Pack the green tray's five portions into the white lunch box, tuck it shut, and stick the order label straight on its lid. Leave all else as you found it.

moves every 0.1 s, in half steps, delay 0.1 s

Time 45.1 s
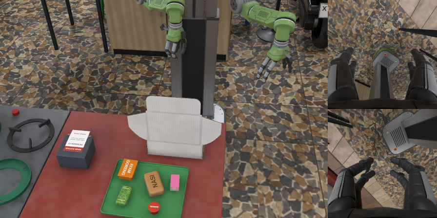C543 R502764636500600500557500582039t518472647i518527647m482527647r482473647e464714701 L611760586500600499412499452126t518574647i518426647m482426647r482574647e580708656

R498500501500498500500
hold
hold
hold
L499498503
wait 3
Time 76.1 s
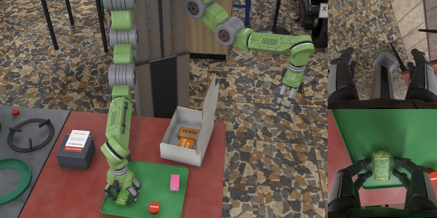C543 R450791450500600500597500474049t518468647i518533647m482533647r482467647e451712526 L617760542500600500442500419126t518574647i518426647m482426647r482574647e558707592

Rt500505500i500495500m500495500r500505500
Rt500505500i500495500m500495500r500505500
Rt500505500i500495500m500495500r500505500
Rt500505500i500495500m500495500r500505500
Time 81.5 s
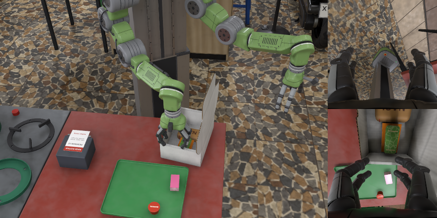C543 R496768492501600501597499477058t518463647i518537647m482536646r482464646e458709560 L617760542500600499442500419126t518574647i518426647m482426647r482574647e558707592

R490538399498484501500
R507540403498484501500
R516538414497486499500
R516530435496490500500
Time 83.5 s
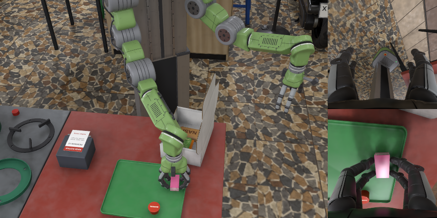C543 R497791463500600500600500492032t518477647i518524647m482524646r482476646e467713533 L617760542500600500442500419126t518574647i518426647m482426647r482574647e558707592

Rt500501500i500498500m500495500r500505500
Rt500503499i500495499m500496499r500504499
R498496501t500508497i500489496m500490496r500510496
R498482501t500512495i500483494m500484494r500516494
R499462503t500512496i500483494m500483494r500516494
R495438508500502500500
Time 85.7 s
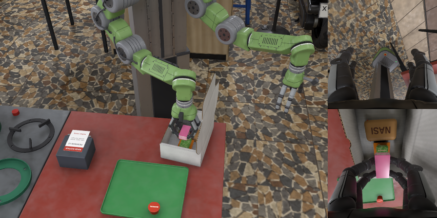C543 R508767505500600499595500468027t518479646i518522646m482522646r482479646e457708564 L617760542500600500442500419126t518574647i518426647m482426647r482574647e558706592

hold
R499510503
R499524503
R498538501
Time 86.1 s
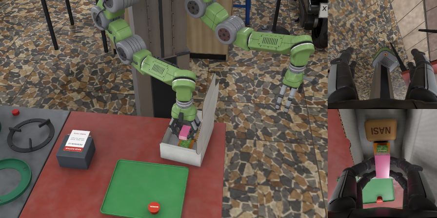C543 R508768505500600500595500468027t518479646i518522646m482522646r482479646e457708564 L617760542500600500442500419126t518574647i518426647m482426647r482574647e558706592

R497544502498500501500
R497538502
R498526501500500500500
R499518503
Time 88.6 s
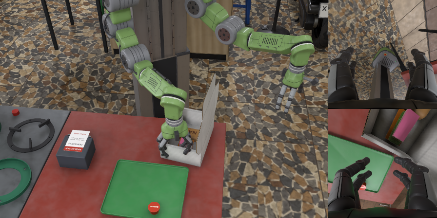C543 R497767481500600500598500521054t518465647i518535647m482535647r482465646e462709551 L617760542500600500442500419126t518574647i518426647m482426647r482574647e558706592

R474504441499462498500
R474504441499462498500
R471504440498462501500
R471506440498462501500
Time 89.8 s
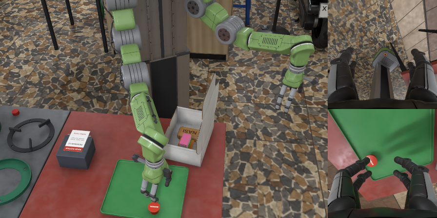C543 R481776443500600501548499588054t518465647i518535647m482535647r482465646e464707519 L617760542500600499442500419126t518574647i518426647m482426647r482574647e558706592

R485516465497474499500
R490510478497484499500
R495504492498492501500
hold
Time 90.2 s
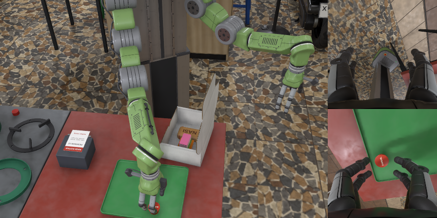C543 R478779436500600501532499595054t518465647i518535647m482535647r482465646e463704511 L617760542500600500442500419126t518574647i518426647m482426647r482574647e558706592

hold
hold
R501512502497500499500t500503500i500497500m500497500r500503500
R500526500t500505500i500495500m500495500r500505500
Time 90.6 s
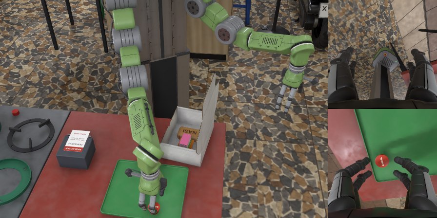C543 R478779436500600500532500595054t518465647i518535647m482535647r482465646e463704511 L617760542500600500442500419126t518574647i518426647m482426647r482574647e558706592

R498534501t500505500i500495500
R499534503t500506500i500495500m500495500r500505500
R499530503t500506500i500495500m500495500r500505500
R499524503t500506500i500494500m500495500r500505500
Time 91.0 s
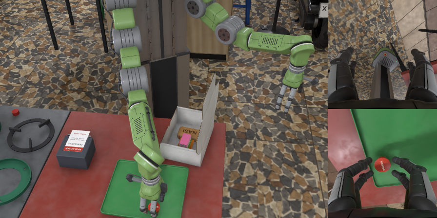C543 R478787436500600500532500595043t518471647i518530647m482530647r482470647e464705510 L617760542500600500442500419126t518574647i518426647m482426647r482574647e558706592

R499512503t500506500i500494500m500495500r500505500
Rt500506500i500495500m500495500r500505500
Rt500506500i500494500m500495500r500505500
Rt500506500i500494500m500495500r500505500
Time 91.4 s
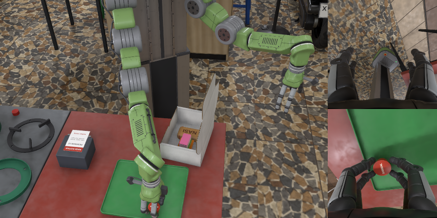C543 R478790436500600499532501595029t518479647i518523647m482524647r482476646e464705509 L617760542500600500442500419126t518574647i518426647m482426647r482574647e558706592

Rt500506500i500494500m500495500r500505500
Rt500501500i500494500m500495500r500505500
Ri500499500m500500499r500505500
Rt500504499i500496499m500496499r500503499
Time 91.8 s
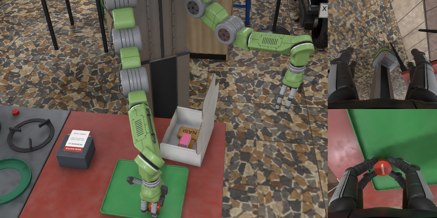C543 R478790436500600499532501595020t518482647i518518647m482521647r482480647e464705509 L617760542500600500442500419126t518574647i518426647m482426647r482574647e558706592

R498496501t500510497i500490496m500491497r500508497
R498480501t500513495i500484494m500484495r500513495
R500458504500498500500i500485494r500513495
R506432517500492500500m500485495
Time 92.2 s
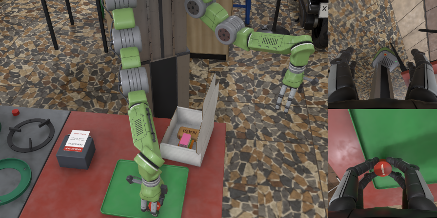C543 R478787436500600499532501595012t519487646i518515646m482519646r482482646e464705509 L617760542500600500442500419126t518574647i518426647m482426647r482574647e558706592

R515418531500482500500m500484494r500514495
R523424547500472500500t499509496i500486494m500483493r500515494
R530442562502464499500
R533464569503460501500
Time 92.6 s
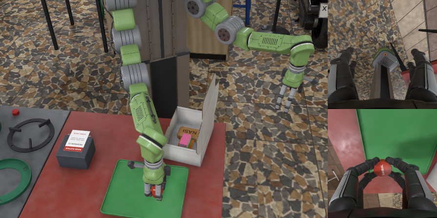C543 R482772443500600498517502599012t519487646i518514646m482519646r482482646e464707518 L617760542500600500442500419126t518574647i518426647m482426647r482574647e558706592

R532476572503460501500t500509497i500487495m500484494
R532486577503460501500e502524556
R532490579503460501500e502524558
R531496582503460501500e499520558
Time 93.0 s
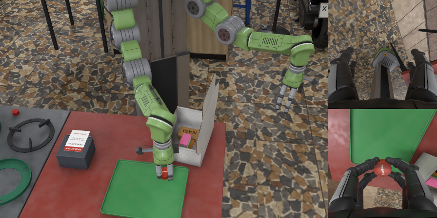C543 R489767458500600498488502599011t519487646i518514646m482518646r482482646e464711531 L617760542500600500442500419126t518574647i518426647m482426647r482574647e558706592

R531498585503460501500e497516559 Le502504499
R531500585502460499500e494516558
R531500585502460499500e491516556
R531500585503460501500
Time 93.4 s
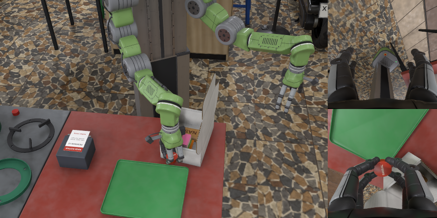C543 R496766475500600498460502592011t519487646i518514646m482518646r482482646e463716544 L617760542500600500442500419126t518574647i518426647m482426647r482574647e558707592

R529502583503460501500
R529502583503460501500
R529502586502460499500
R529502586502460499500
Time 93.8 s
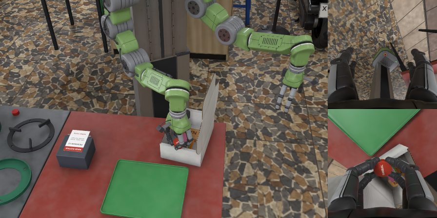C543 R502766493500600499435501576011t519487646i518514646m482518646r482482646e461718556 L617760542500600500442500419126t518574647i518426647m482426647r482574647e558707592

R531502585502460499500
R531502585503460501500
R531502585503460501500
R527502580502462499500
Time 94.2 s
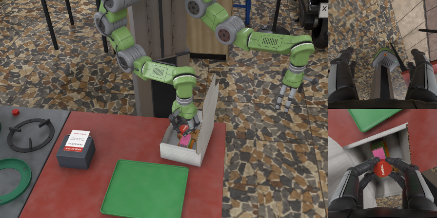C543 R509766511500600499416501555011t519487646i518514646m482518646r482482646e457719565 L617760542500600500442500419126t518574647i518426647m482426647r482574647e558707592

R526500574502464499500
R519500559503472501500
R513500539502482499500
R506502520502492499500t499506497i501490496m501486494r501513495
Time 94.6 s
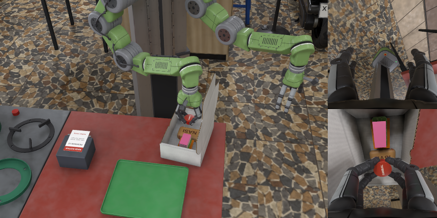C543 R514767524500600499406500534011t519487646i518514646m482518646r482482646e453719569 L617760542500600500442500419126t518574647i518426647m482426647r482574647e558707592

Rt499505498i501492498m501488496r501511496
Ri501492498m501488496r501511496
Ri501493497m501488496r501511496
R498500501i501492497m501488496r501511496
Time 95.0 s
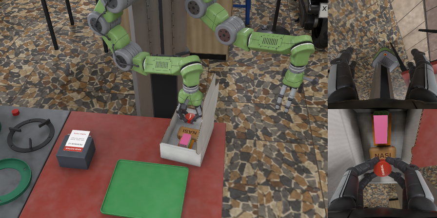C543 R514767525500600500405500532012t519487646i518515646m482519646r482482646e453719569 L617760542500600500442500419126t518574647i518426647m482426647r482574647e558707592

R497512502500498500500
R496528500
R496546500
R497554499500500500500i501491497m501487495r501512496
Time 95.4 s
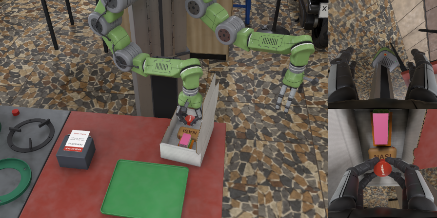C543 R514771525500600500405500531012t519487646i518515646m482519646r482482646e452720569 L617760542500600500442500419126t518574647i518426647m482426647r482574647e558707592

R497546499t499507497i501490496m501485494r501513495
R498532501t499508497i501488496m501484494r501515495
R498520501t499509496i501487495m501483493r501516494
R498514504t499505498i501493498m501488496r501511496
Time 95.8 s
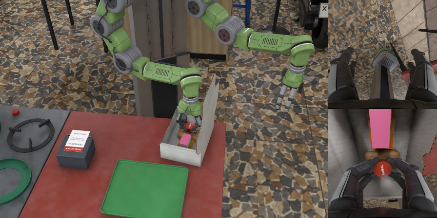C543 R514780525500600500405500531012t519487646i518514646m482519646r482482646e452723570 L617760542500600500442500419126t518574647i518426647m482426647r482574647e558707592

Ri501493498m501488496r501511496
Ri501493498m501488496r501511496
Ri501492497m501488495r501511496
Ri501492497m501488495r501511496
Rt500504499i501494498m501491497r501508497
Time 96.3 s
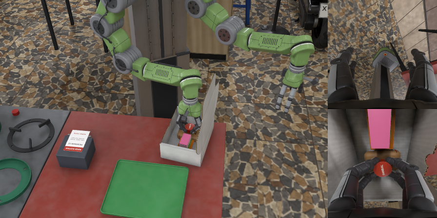C543 R514781525500600500405500531012t519487646i518515646m482519646r482482646e452724570 L617760542500600500442500419126t518574647i518426647m482426647r482574647e558707592

Rt500501499i500498499m500497499r500503499
R498498501t500499500i500501500m500501500r500499500
Rt500499500i500501500r500499500
Rt500498500i500502500m500502500r500498500
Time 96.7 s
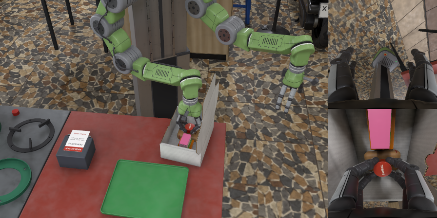C543 R514781525500600500405500531014t519485646i518516646m482520646r482481646e452724570 L617760542500600500442500419126t518574647i518426647m482426647r482574647e558707592

R498496501t500498500i500503500m500502500r500498500
R498494501t500492500i500507500m500506500r500494500
R497482502t500487500i500513500m500511500r500488500
R497466502i500510500m500509500r500490500
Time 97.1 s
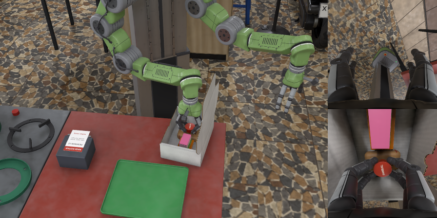C543 R514781525500600500405500531021t519482646i518519646m482523646r482478646e452724570 L617760542500600500442500419126t518574647i518426647m482426647r482574647e558707592

R487446499m500505500
R474436493m500499500r500500501
R446448487
R423466480
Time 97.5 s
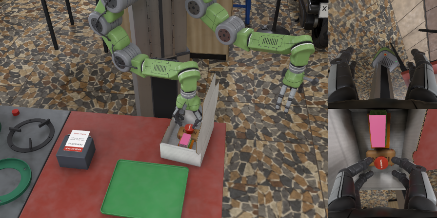C543 R512771524500600500405501531042t519471646i518528646m482531646r482469646e451721571 L617760542500600500442500419126t518574647i518426647m482426647r482574647e558707592

R414480477
R421488477
R440494484
R459496491
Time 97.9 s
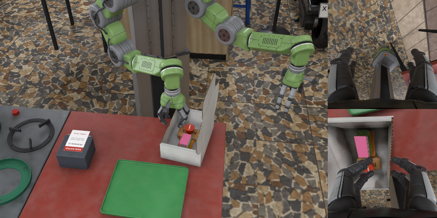C543 R496765520501600500405501531042t519471646i518529646m482529646r482471647e446719577 L617760542500600500442500419126t518574647i518426647m482426647r482574647e558707592

R479498497
hold
hold
R500510500t500502500i500498500m500498500r500504499
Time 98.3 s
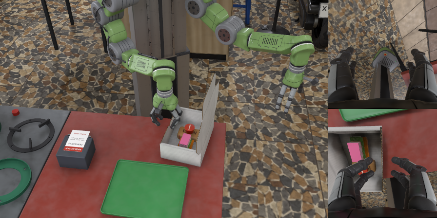C543 R490765518500600500405500531042t519471646i518529646m482529646r482471647e445719579 L617760542500600500442500419126t518574647i518426647m482426647r482574647e558707592

R498522501t500504500i500496500m500496500r500506499
R498530501501502502500r500506500
R498534501t500504500i500496500m500496500r500504500
R498536501500500500500t500504500i500496500m500496500r500504500
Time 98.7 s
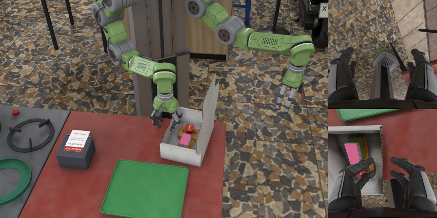C543 R490769518500600500405499532036t519474646i518526646m482526646r482475646e445720579 L617760542500600500442500419126t518574647i518426647m482426647r482574647e558707592

R498534501i500496500m500496500r500505500
R499528503t500504500i500496500m500496500r500505500
R498524504t500504500i500496500m500496500r500505500
R497514502i500496500m500496500r500505500
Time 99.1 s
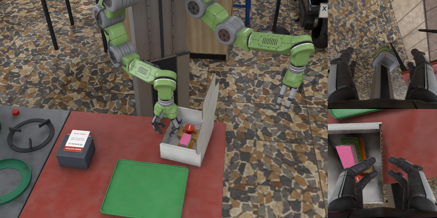C543 R490776518499600501405499532027t519478646i518522646m482522646r482480646e445723579 L617760542500600500442500419126t518574647i518426647m482426647r482574647e558707592

Rt500504500i500496500m500496500r500505500
Ri500496500m500496500r500505500
Rt500504500i500496500m500496500r500505500
Rt500504500i500496500m500496500r500505500
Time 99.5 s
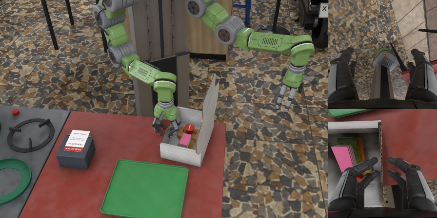C543 R490778518499600500405499532018t519483646i518517646m482517646r482486647e445723579 L617760542500600500442500419126t518574647i518426647m482426647r482574647e558707592

Ri500496500m500496500r500505500
Rt500504500i500496500m500496500r500505500
Rt500504501i500496501m500496501r500505500
Ri500496501m500496501r500500499
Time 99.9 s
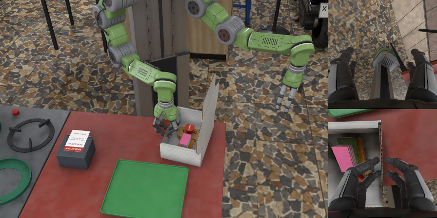C543 R490778518499600500405499532009t519487646i518513646m482513646r482490647e445723579 L617760542500600500442500419126t518574647i518426647m482426647r482574647e558707592

Rt500504500i500496500m500495500r500500499
R498500504t500505500i500494500m500494500
R496500509500506500500t500502499i500498499m500498499r500502499
R496500517500514500500t499506497i500492496m500492496r500509496
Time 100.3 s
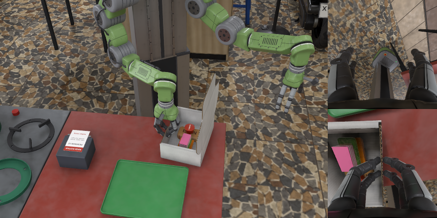C543 R490778518499600500405499532001t519491647i518508647m482508647r482490647e445723580 L617760542500600500442500419126t518574647i518426647m482426647r482574647e558707592

R494502528500524500500t499511494i500485492m500485492r500516493
R494502535500532500500t500514493i500481490m500480489r500519491
R494500539500538500500i500483491r500517492
R497500540500540500500
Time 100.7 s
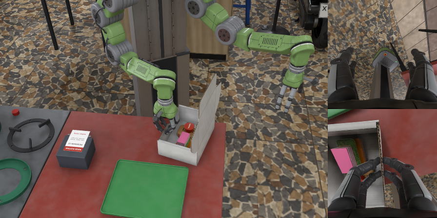C543 R490778523499600500412499547000t518492646i518506646m482507646r482494645e442722583 L617760542500600500442500419126t518574647i518426647m482426647r482574647e558707592

R500500538500540500500i500484492m500481490
R501500535500540500500
R502500532500540500500e479496508
R504500528500540500500
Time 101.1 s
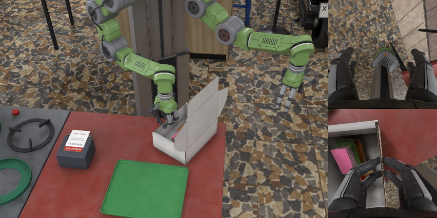C543 R490778531499600500429499570000t519492646i518505646m482508646r482494645e436719586 L617760542500600500442500419126t518574647i518426647m482426647r482574647e558707592

R506500527500540500500
R506500525500540500500
R507500519500540500500
R508500516500540500500
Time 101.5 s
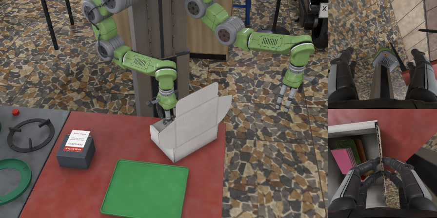C543 R491778537499600500452500588000t519492646i518505646m482508646r482494645e432718586 L617760542500600500442500419126t518574647i518426647m482426647r482574647e558707592

R510500512500540500500i500485492r500514493
R512500511500540500500
R513500509499540498500
R512500504500540500500
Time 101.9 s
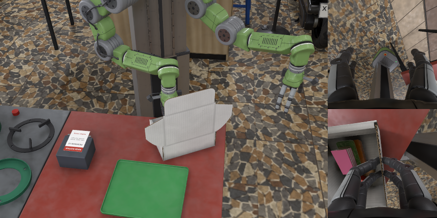C543 R493778539499600500479500598000t519492646i518505646m482508646r482494645e432717584 L617760542500600500442500419126t518574647i518426647m482426647r482574647e558707592

R513500501502540499500
R512500500500536500500
R509500499500528500500
R506500498500520500500
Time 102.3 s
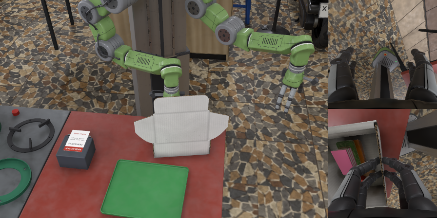C543 R496778540499600500506500600000t519492646i518505645m482508646r482495645e433716583 L617760542500600500442500419126t518574647i518426647m482426647r482574647e558707592

R503500501
hold
Rm500479489
hold
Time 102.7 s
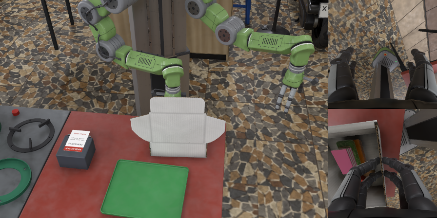C543 R497778539499600500515500599000t519492646i518505646m482508646r482494645e434716582 L617760542500600500442500419126t518574647i518426647m482426647r482574647e558707592

Rt500511495i500489495m500484493r500511496 Lt500497500i500503500m500503500r500497500
Rt500504499i500496499m500495498r500504499 Lt500492500i500509500m500509500r500491500
R498498501t500499500i500501500m500501500r500499500 L498496501t500488500i500512500m500512500r500488500
Rt500499500i500501500m500501500 Lt500489500i500511500m500511500r500489500
Rt500498499i500502499m500502499r500498499 Lt500492500i500511500m500511500r500489500
R498498501t500498499i500502499r500498499 Lt500494500i500511500m500511500r500489500
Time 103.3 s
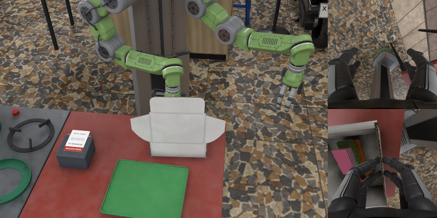C543 R497778539499600500515500599001t519490647i518507646m482510647r482493646e434716582 L617760542500600500442500419108t518562647i518438647m482438647r482562647e558707592

R498494501t500494500i500507500m500506500r500494500 Lt500495500i500511500m500511500r500489500
R498484501t500489500i500513501m500511500r500488501 Lt500495500i500511500m500511500r500489500
R498472501t500485500i500517501m500515500r500483501 L499498503t500493500i500511500m500511500r500489500
R495454503t500487500i500516501m500514501r500484501 Lt500492500i500511500m500511500r500489500
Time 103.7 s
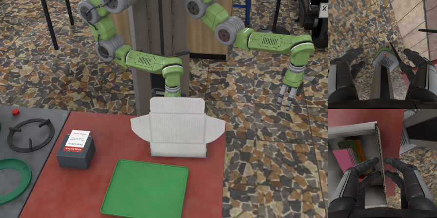C543 R497777540499600500515500599013t519484647i518513646m482515646r482487646e434716582 L617760542500600500442500419089t518555647i518450647m482450647r482550647e558707592

R490442506 Lt500491500i500512500m500512500r500488500
R483438511m500505500 Lt500491500i500512500m500512500r500488500
R480442513500500500500m500502500 Lt500491500i500512500m500512500r500488500
R481454512 Lt500492500i500512500m500512500r500488500
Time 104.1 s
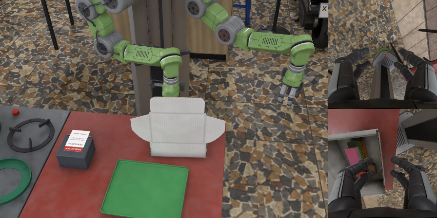C543 R495766541500600500515500599041t519471647i518528647m482528647r482472646e432711583 L617760542500600500442500419065t518545647i518464647m482464647r482536647e558707592

R487470509r500499500 Lt500489500i500505500m500505500r500495500
R492486505 Lt500488500i500506500m500506500r500494500
Lt500488500
Lt500497499i500507498m500507498r500493498
